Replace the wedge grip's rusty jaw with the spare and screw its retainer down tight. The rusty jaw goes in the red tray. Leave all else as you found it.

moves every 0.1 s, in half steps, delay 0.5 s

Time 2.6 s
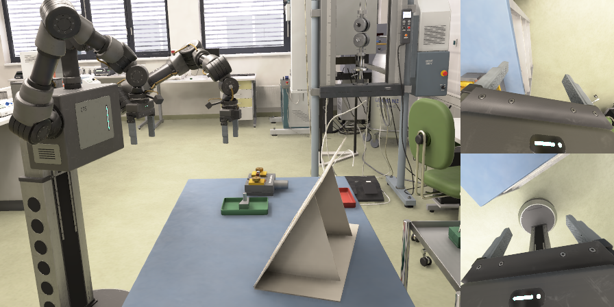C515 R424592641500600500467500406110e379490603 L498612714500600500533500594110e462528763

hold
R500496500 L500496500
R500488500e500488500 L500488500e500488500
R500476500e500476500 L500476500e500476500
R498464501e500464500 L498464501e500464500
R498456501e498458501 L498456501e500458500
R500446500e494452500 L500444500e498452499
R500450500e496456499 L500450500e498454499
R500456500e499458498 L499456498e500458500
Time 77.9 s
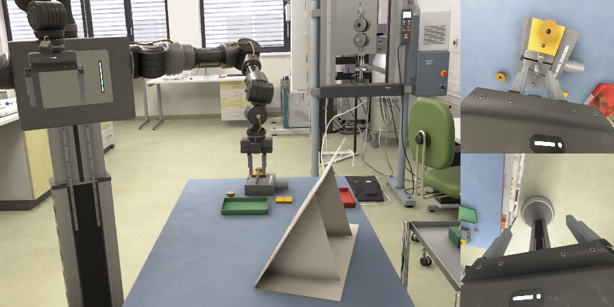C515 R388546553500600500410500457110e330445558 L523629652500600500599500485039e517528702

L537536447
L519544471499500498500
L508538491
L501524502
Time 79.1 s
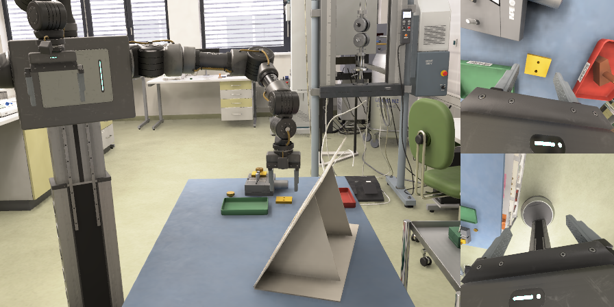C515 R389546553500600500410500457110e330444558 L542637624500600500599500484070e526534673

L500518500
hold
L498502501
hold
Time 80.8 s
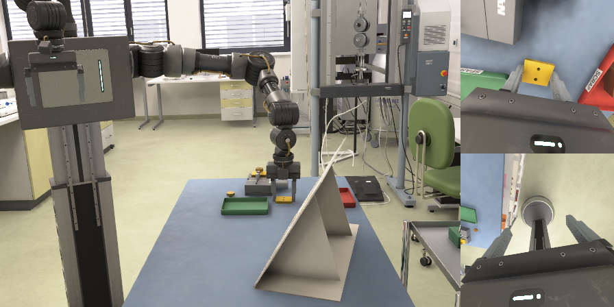C515 R389546553500600500410500457110e330444558 L542646624500600500599500484054e526538670

L428490574
L433498570
L440500559
L456502542
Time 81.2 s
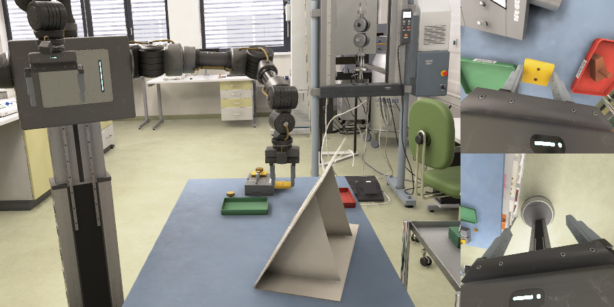C515 R389546553500600500410500457110e330444558 L539630627501600500599499484054e525531681

L472508525
L487508512
L495504506
L499500502
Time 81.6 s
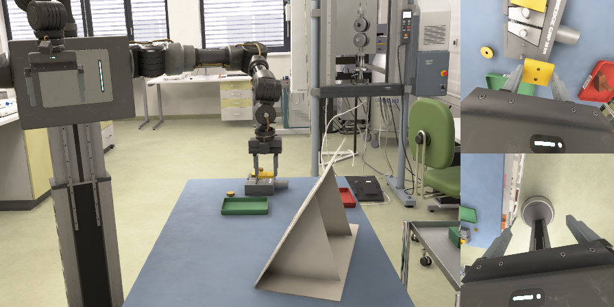C515 R389546553500600500410500457110e330444558 L525628641501600500599499484054e520529696

hold
hold
hold
L500500500
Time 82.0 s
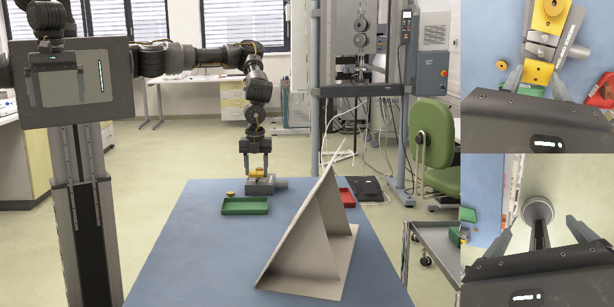C515 R389546553500600500410500457110e330444558 L520629646500600500599500484054e519528698

L500504500
L500506500
L500508500
L499508498
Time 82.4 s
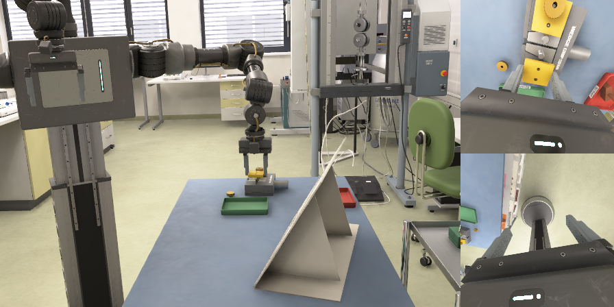C515 R389546553500600500410500457110e330444558 L520629646500600500599500484054e519528698

L499508498
L500508500
L498508501
L498508501
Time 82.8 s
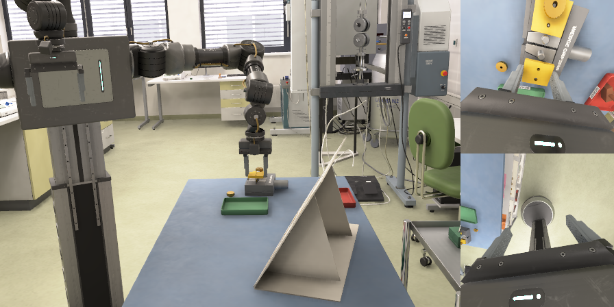C515 R389546553500600500410500457110e330444558 L520630646500600500599500484054e519529698

L500508500
L500508500
L500508500
L499504498
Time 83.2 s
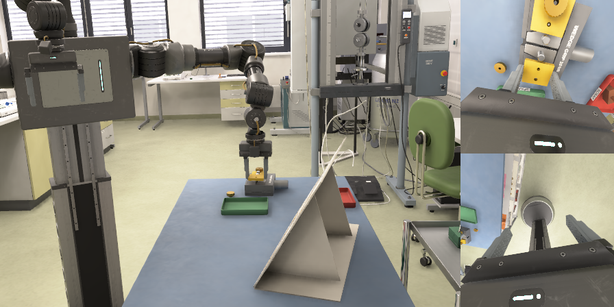C515 R389546553500600500410500457110e330444558 L520633646500600500599500484054e519529697

hold
L500498500
L501500502
hold
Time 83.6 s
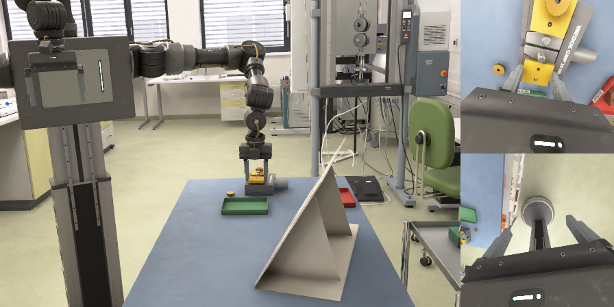C515 R389546553500600500410500457110e330444558 L520635646500600500599500484054e520530696

L497498503
L496498501
L498500499
hold
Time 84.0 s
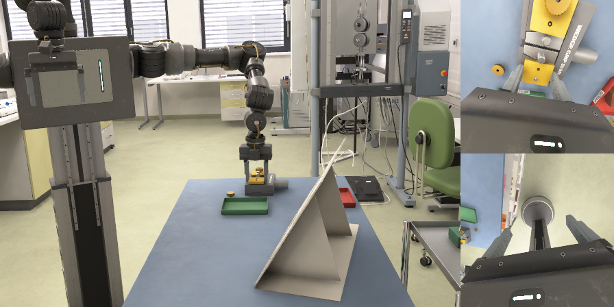C515 R389546553500600500410500457110e330444558 L520635646500600500599500484054e520530696

L500502500
L500506500
hold
hold
